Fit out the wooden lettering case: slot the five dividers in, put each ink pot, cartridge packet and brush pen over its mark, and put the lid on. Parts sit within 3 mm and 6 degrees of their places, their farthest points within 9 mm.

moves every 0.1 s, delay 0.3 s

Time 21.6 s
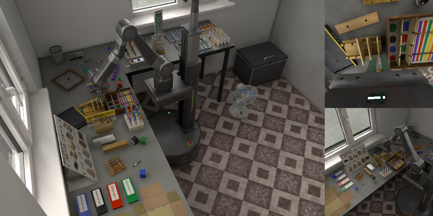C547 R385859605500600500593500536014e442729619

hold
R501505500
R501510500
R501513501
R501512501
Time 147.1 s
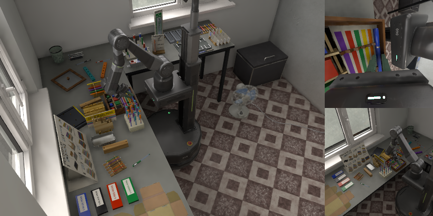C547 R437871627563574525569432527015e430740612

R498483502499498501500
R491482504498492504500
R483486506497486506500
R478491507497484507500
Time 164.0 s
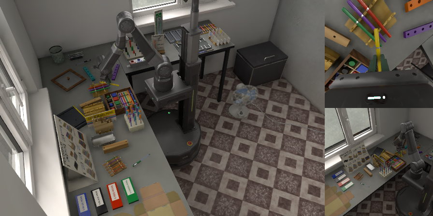C547 R396861650508598519537479590010e442726635

R528498479504519497500
R528498480504519497500
R528498480503519496500
R528499480503519496500
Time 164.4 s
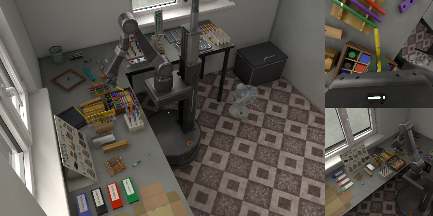C547 R408860641517596522559472575010e446725629

R528501480503519496500
R528503480502518496500
R526505482501517496500
R520510486501513496500
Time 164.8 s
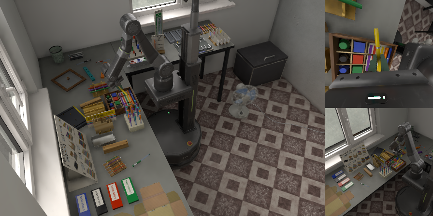C547 R420860633528594521577465554010e448724625

R512513491501509497500
R505512496
R502507499
R501503500
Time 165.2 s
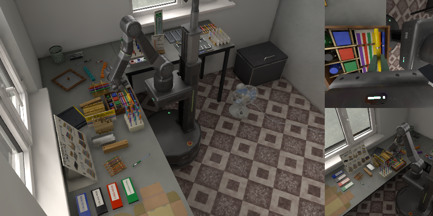C547 R430863625537591516584460535010e447727620

hold
hold
hold
hold
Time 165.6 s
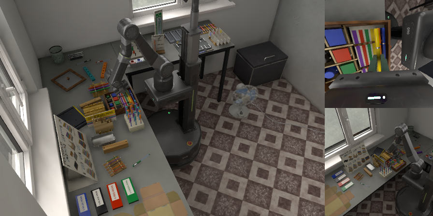C547 R430866625538591515585459533010e445728619

hold
R500500502
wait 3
R500507500
R499513500
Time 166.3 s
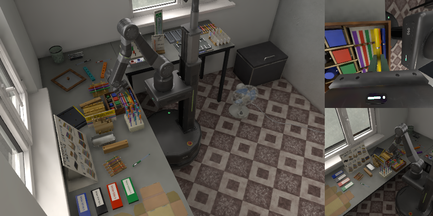C547 R430866625538591515585459533010e445728619

R500514501
R501510501500500500505
R501505501
hold
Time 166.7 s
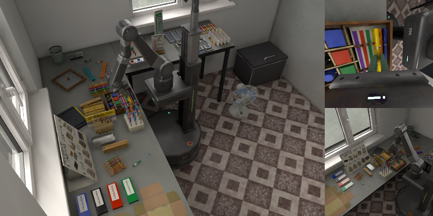C547 R430870625538591515585459533010e441731617

hold
hold
hold
hold
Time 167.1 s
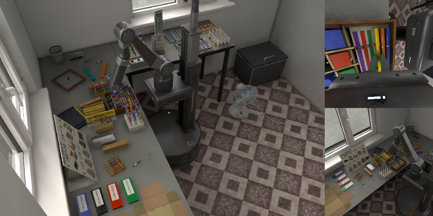C547 R430872625538591515585459533015e440732616

hold
R501490500
R499481501500499501500
R491480505499493502500
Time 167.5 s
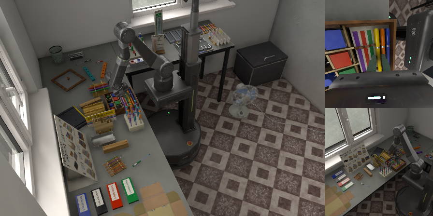C547 R430872625538591515585459533015e440732616

R483484509498486503500
R478489511497482504500
R477493511497481505500
R477496511497481504500
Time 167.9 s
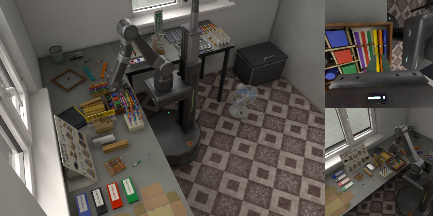C547 R427865627535592517583461540015e445727621

R477498511497481504500
R477499511497482504500
R478499511497482504500
R478499511496481503500
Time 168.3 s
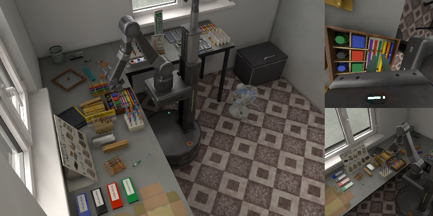C547 R417863631524595521571468563015e446726624

R477499511496481503500
R477500512496482503500
R477500511496482503500
R477499511495481502500
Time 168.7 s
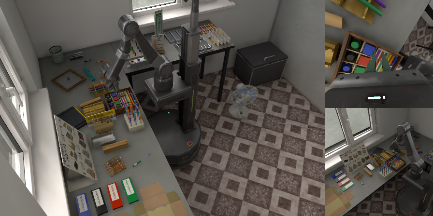C547 R407863636514597521551475582015e444726627

R478499511495481502500
R478500511495482502500
R477500511496482501500
R477500511496481501500
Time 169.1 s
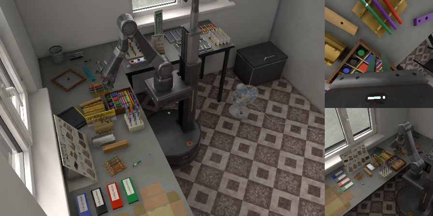C547 R397863641505598516528483595015e442726631

R478500511495481500500
R478501511495482500500
R477503511495482500500
R478505511495482500500
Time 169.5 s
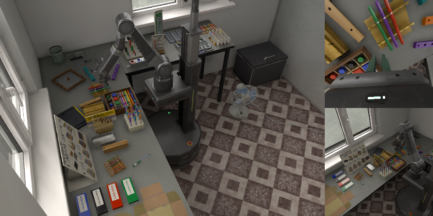C547 R387863646500599510501490599015e437728636

R479507510496483499500
R484510507497487499500
R491513504498491499500
R496511502499495500500
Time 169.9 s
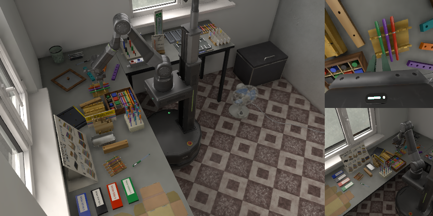C547 R377865650499600503474497597015e431732640

R500506501
R501502500
hold
hold
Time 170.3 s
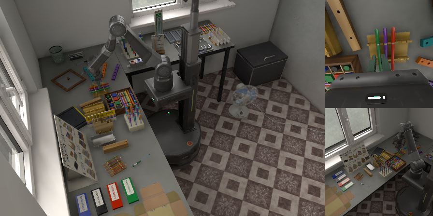C547 R373870652500600500463500593015e426736641

hold
hold
hold
R502499499
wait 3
